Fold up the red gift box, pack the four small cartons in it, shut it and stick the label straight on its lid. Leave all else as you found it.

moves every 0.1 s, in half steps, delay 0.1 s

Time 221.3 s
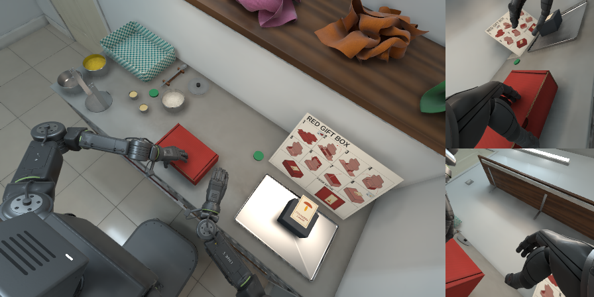C565 R512698313516562577518421559041t513512605i518566605m503566605r489567602l477569592e545688204 L470720332506600497406504466073t512503605i518418606m504418605r490418602l477418589e371675336

Lm500504501
L497496499t500498500i500501500m500505500r500503500l500502501
L497468502t500492500i500507500m500509500r500508500l500507503e501478509
L492438510500502500500t500489500i500511500m500512500r500512500l500511503
L476428536502508499500t500489500i500510500m500512500r500512500l500511502
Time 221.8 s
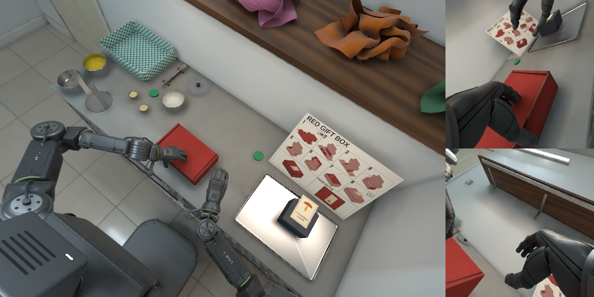C565 R512698313516562577518421559041t513512605i518566605m503566605r489567602l477569592e545688204 L469716333505600497406504466059t512497605i517424606m504426605r490425602l477424591e370672337

L458438560503514498500t500490500i500510500m500512500r500512500l500512500
L442456582505518497500t500490500i500510500m500512500r500511500l500510499
L434466592505522497500t500491500i500511500m500505500r500505500l500503500
L432472599505522497500t500492500i500506500m500504500r500505500l500503500
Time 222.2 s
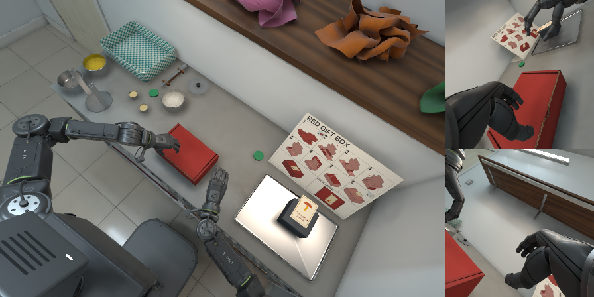C565 R511698313516562577518421559041t513512605i518566605m503566605r489567602l477569592e545688204 L460707347507600498403506477033t512484605i517438606m504439605r490438602l477437592e361663336

L432474599505522497500t500497500i500504500
L432474599507522496500t500498499i500503499
L435476594507522496500t501490497i500507498m500504499
L453482566t500499500i500501500m500501500
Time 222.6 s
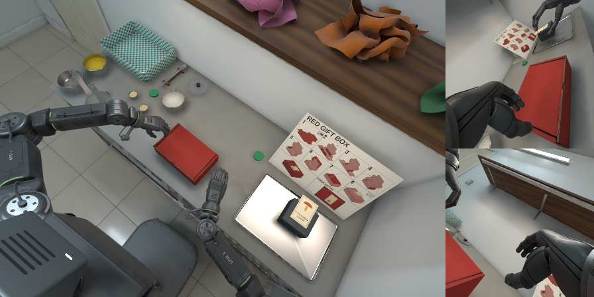C565 R511698313516562577518421559041t513512605i518566605m503566605r489567602l477569592e545688204 L450703362509600500401508488025t513480604i517443605m504441605r490441602l477439592e354658333

hold
L492496510i500497501
Lm500499500
hold
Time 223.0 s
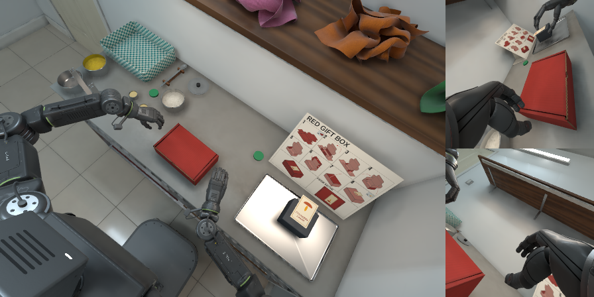C565 R511698313516562577518421559041t513512605i518566605m503566605r489567602l477569592e545688204 L447702366509600501401509491026t512480605i517442606m504442605r490441602l477439592e354658333

hold
R499494498e505490504 L501494497
R499482498e505478504 L501482497e501480502
R501464497e504462502 L501462497e501464502
R501446497e501452502 L498446497e501450502
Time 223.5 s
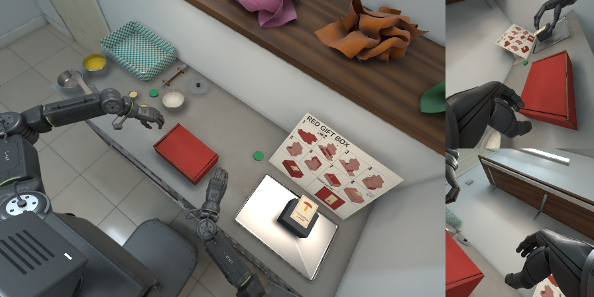C565 R511695313516562577518421559041t513512605i518566605m503566605r489567602l477569592e545685204 L447700366509600501401509491026t512480605i517441606m504441605r490441602l477439592e354655333

R499436498e501446502 L498436497e501446502
R499438498e501444502 L499438498e501446502
R499448498e500446500 L501450497e504448502
R499468498e497460499 L501468497e504460502
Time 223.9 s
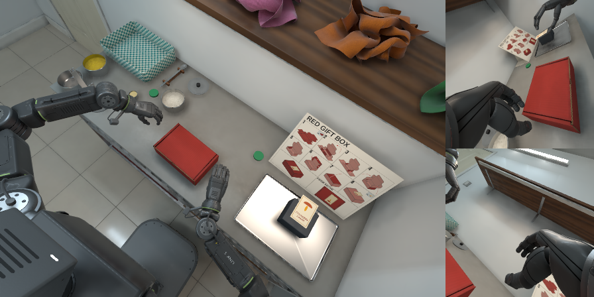C565 R511685313516562577518421559041t513512605i518566605m503566605r489567602l477569592e546676204 L447690366509600501401509491026t512480605i517441606m504441605r490441602l477439592e354646333

hold
hold
R501498497
hold
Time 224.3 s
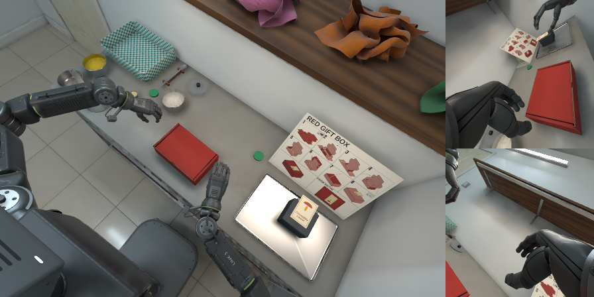C565 R511684313516562577518421559041t513512605i518566605m503566605r489567602l477569592e545673204 L447688366509600501401509491026t512480605i517441606m504441605r490441602l477439592e354643333

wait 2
B501498502
B505491513
B512479530
B520467547
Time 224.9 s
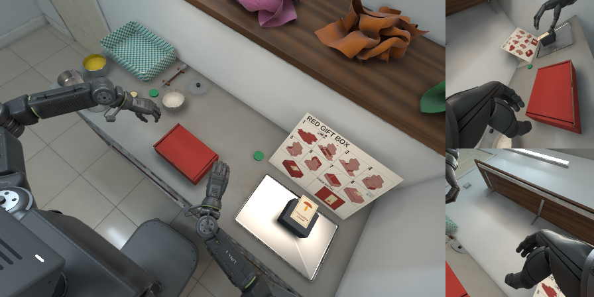C565 R511683316514562578515421560041t513512605i518566605m503566605r489567602l477569592e551673208 L445688366509600501401510487026t512480605i517441606m504441605r490441602l477439592e354643330

B526458558
B528455564
B527456562
B523463554
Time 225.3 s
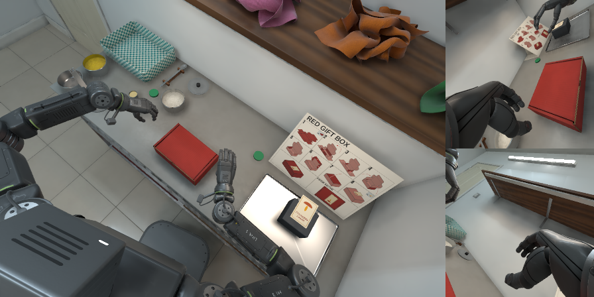C565 R517684329499562579505421562041t513512605i518566605m503566605r489567602l477569592e573673230 L443688367508600503405509470026t512480605i517441606m504441605r490441602l477439592e358643315

B517473540
B509486522
hold
hold
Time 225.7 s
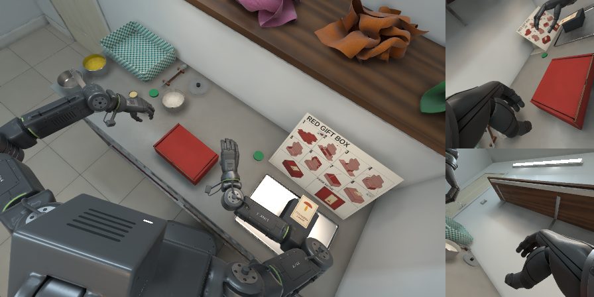C565 R517684336493562578500421562041t513512605i518566605m503566605r489567602l477569592e581673241 L440688368508600503408509462026t512480605i517441606m504441605r490441602l477439592e360643308

hold
hold
hold
hold
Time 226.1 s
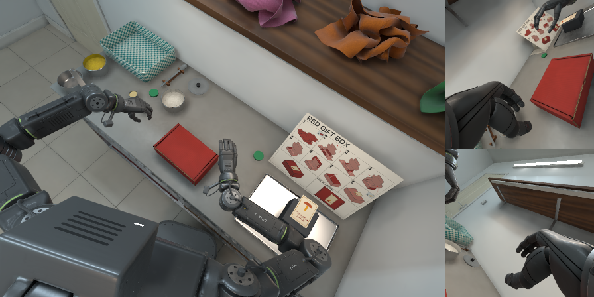C565 R516684335493562578500421562041t513512605i518566605m503566605r489567602l477569592e581673241 L440688368508600503408509462026t512480605i517441606m504441605r490441602l477439592e360643309

hold
hold
hold
Rt499497500i500504501m500502500r500498500
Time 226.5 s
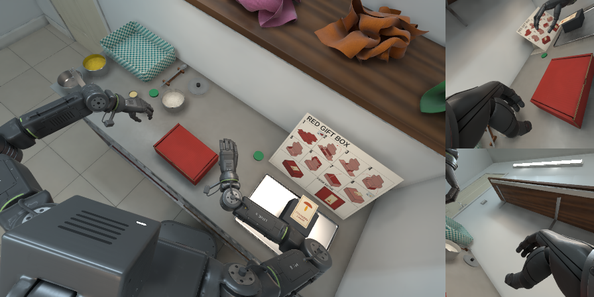C565 R516683335493562578499421562041t513512605i518566605m503566605r489567602l477569592e581673241 L440688367508600503408509462026t512480605i517441606m504441605r490441602l477439592e360643309

Rt499490500i501512501m501508501r500486494l500494500
Rt499482500i501517500m502516501r501470478l504474492
Rt500480498i502516499m502520500r502469462l506464474
Ri501512498m502516499r501481461l504472462
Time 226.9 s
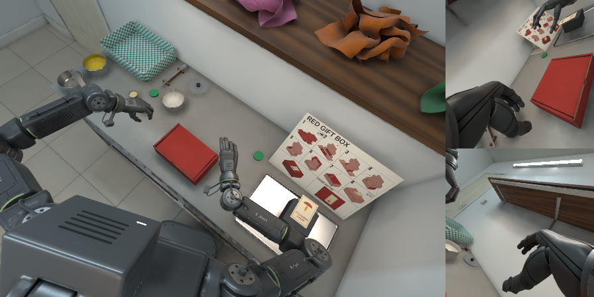C565 R517684335493562578500421562073t512496605i519583606m505580606r491539582l481544584e581673241 L440688368508600503408509462026t512480605i517441606m504441605r490441602l477439592e360643309

Rm501509499l502487468
Rl500499484
Rr500501497
Rr500500498l501500498
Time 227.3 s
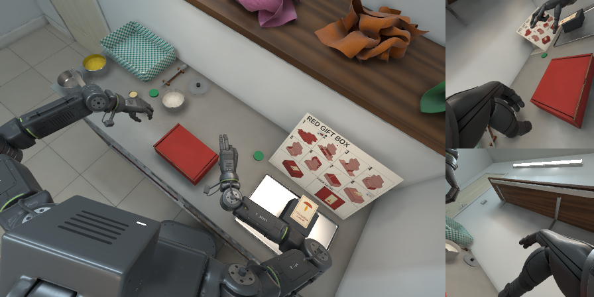C565 R517684335493562578500421562081t513490603i520589604m505589605r491534556l482532553e581673241 L440688368508600503408509462026t512480605i517441606m504441605r490441602l477439592e360643309

R505500496498500501500t500508502i500497501m500497500l500501497
R522502491484504501500t500514502i500491501m500491500
R542506487470508499500t500516501i500488501m500488500
R557508482460512498500i500489500m500488500
R563510479456512499500t500509500i500490500m500488500
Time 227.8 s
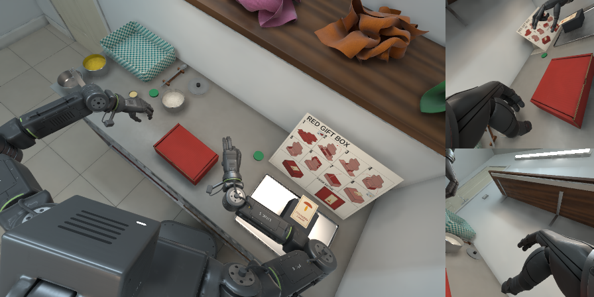C565 R522685334496572570502430572060t513505605i520577606m505578605r491534555l482533550e584668240 L440688368508600503408509462026t512480605i517441606m504441605r490441602l477439592e360643309

R563510479454512499500t500511500i500490500m500488500
R563512479454512499500t500509500i500489500m500488500
R563512479453512498500i500490500m500489500
R563512479453512498500t500504500i500495500m500495500
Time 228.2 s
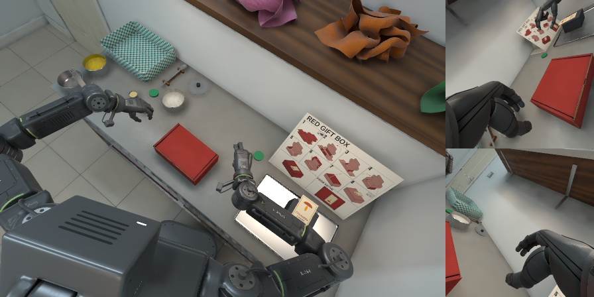C565 R533688330501587549507451587037t513515605i520565606m505564605r491534555l482533550e589659238 L440688367508600503408509462026t512480605i517441606m504441605r490441602l477439592e360643309

R563510481454512499500t500503500i500495500m500496500
R563510481453512502500t500503500
R565512480453510504500t501508499i500493499m500494499l501500499e514454498
R565514480454510506500t500502500i500499500m500499500l501500500
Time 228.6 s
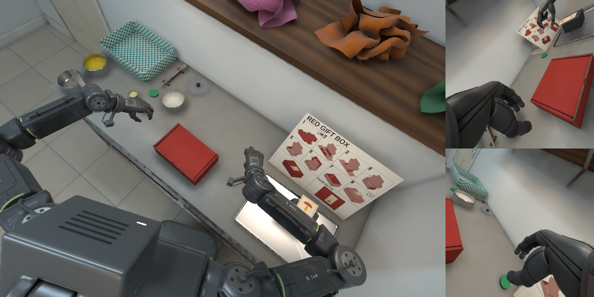C565 R544690326503597523513476596028t513519605i520559606m505559605r491534555l482533550e591651237 L440688367508600503408509462026t512480605i517441606m504441605r490441602l477439592e360643309

R565514480454510508500
R565514480455510510500
R565514480455510510500i500501500
R565514480455510510500
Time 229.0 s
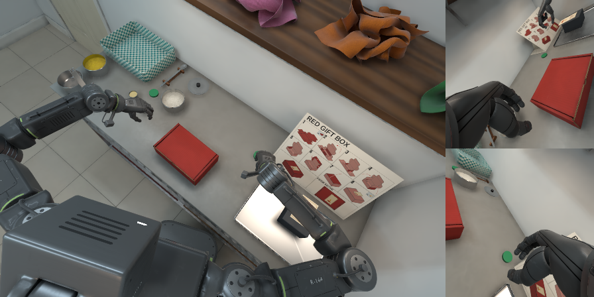C565 R555693322499600497519503598027t513520605i520559606m505559605r491534555l482533550e593646237 L440688367508600503408509462026t512480605i517441606m504441605r490441602l477439592e360643309

R569512479455510510500
R575514477455512510500
R591516470457514511500e503482503
R606516463462518512500e505476494
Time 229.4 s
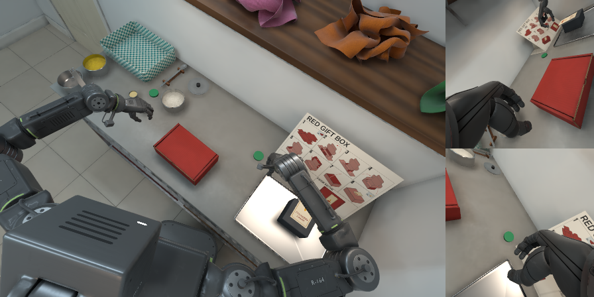C565 R567696318491596472525530592027t513519605i520559606m505559605r491534555l482533550e593644238 L440688368508600503408509462026t512480605i517441606m504441605r490441602l477439592e360643309

R621514459468522512500
R626512455474524510500e505480482
R630512454476524510500e503484491
R630512454476524510500e503480495
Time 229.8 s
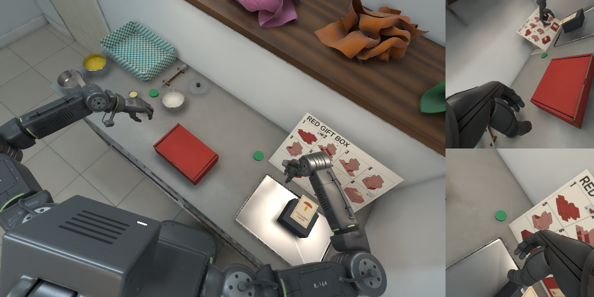C565 R588698311480588457533547582027t513519605i520559606m505559605r491534555l482533550e594640235 L440688367508600503408509462026t512480605i517441606m504441605r490441602l477439592e360643308

R630514454476524510500e501480510
R626516455476524510500e499478523
R621526457474524512500e496486547
R606540463471524513500e488498577
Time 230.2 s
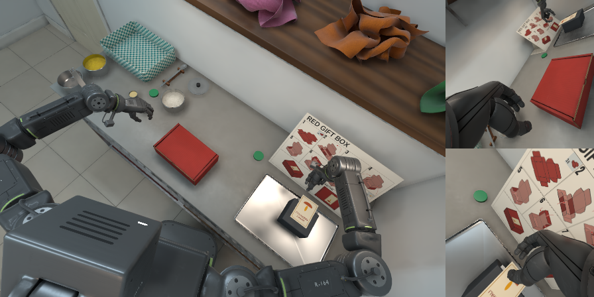C565 R608701303467579449540561569027t513519605i520559606m505559605r491534555l482533550e594637238 L440688367508600503408509462026t512480605i517441606m504441605r490441602l477439592e360643309

R574562475467522516500e474506608
R540570488468518518500e461518627
R518550497478510511500e466514600
hold
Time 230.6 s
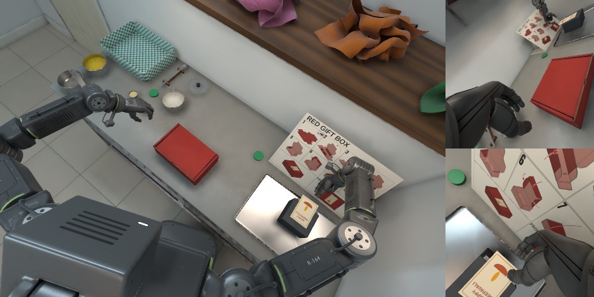C565 R618711300453565440539576552027t513519605i520559606m505559605r491534555l482533550e589639256 L440688368508600503408509462026t512480605i517441606m504441605r490441602l477439592e360643309

hold
R499498496499500498500
hold
R498500499
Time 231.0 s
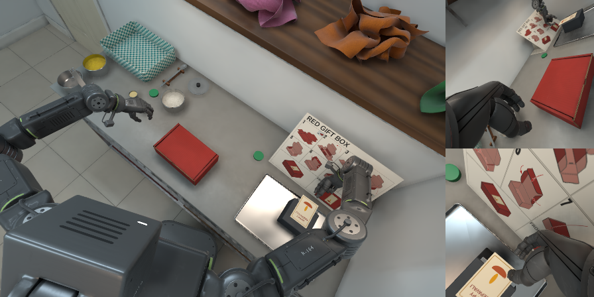C565 R618711300453565440539576551027t513519605i520559606m505559605r491534555l482533550e588639258 L440688367508600503408509462026t512480605i517441606m504441605r490441602l477439592e360643308

R491508492
R482520481
R477528472
R476530470
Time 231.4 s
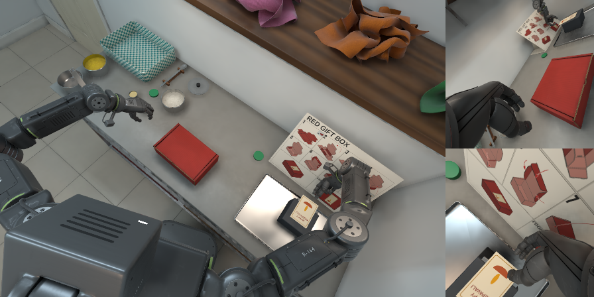C565 R616714298453564439540576551027t513519605i520559606m505559605r491534555l482533550e590639254 L440688368508600503408509462026t512480605i517441606m504441605r490441602l477439592e360643308

R477528472
R480526475
R483518480
hold
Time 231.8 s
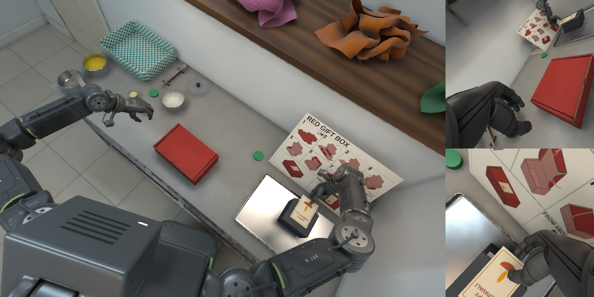C565 R613719294453564440540576551027t513519605i520559606m505559605r491534555l482533550e591639250 L440688367508600503408509462026t512480605i517441606m504441605r490441602l477439592e360643308

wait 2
R499500498
hold
Rt500504500i500496500m500496500
R498498499t500506500i500494500m500495500
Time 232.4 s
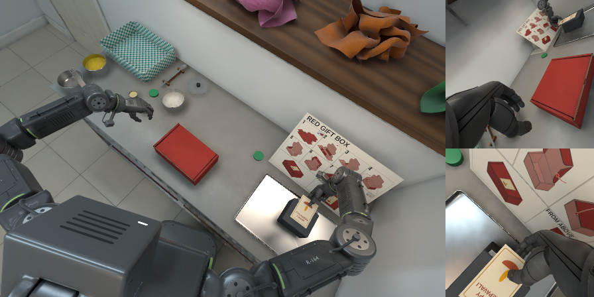C565 R613719293453564440540576551027t513519605i520559606m505559605r491534555l482533550e592639249 L440688367508600503408509462026t512480605i517441606m504441605r490441602l477439592e360643309

Rm500495500
Rt500505500i500494500m500494500
Rt500505500i500494500m500495500
Rt500505500i500494500m500494500
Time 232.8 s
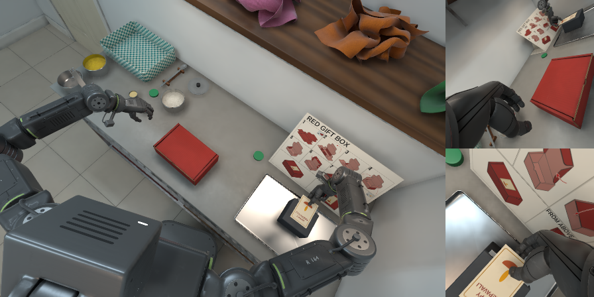C565 R612719293453564440540576551013t513526605i520551606m505552606r491534555l482533550e592639249 L440688367508600503408509462026t512480605i517441606m504441605r490441602l477439592e360643309

Rt500505500i500494500m500494500
Rt500505500i500494500m500494500
Rt500505500i500494500m500494500
Rt500506499i500495499m500495499
